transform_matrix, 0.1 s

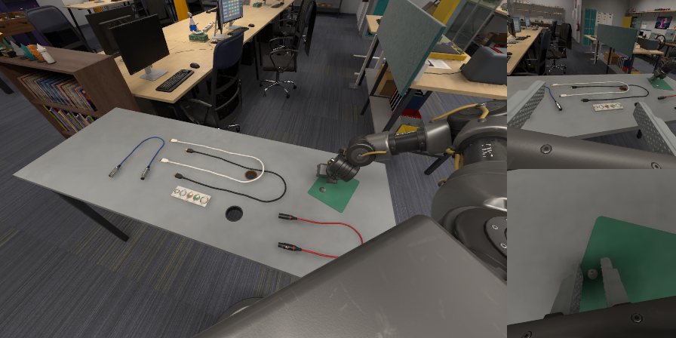R 468 -531 18, 46 -31 -83, -56 -83 0, 24. L 480 459 321, 52 -85 -7, -85 -51 -13, 110. Base. Head -24 49. Camera 122 -32 647, 60 -27 -75, -41 -91 0
right matrix: 0.686 -0.564 0.460 0.468 -0.470 -0.826 -0.312 -0.531 0.556 -0.002 -0.831 0.018; gripper: 0.024
left matrix: -0.078 -0.851 0.519 0.480 -0.129 -0.508 -0.852 0.459 0.989 -0.133 -0.070 0.321; gripper: 0.110
base: 0.000 0.000 0.000
head: -0.420 0.850

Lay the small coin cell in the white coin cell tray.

right matrix: 0.686 -0.564 0.460 0.468 -0.470 -0.826 -0.312 -0.531 0.556 -0.003 -0.831 0.018; gripper: 0.014
left matrix: -0.079 -0.851 0.519 0.480 -0.129 -0.508 -0.852 0.460 0.989 -0.134 -0.070 0.321
head: -0.417 0.850
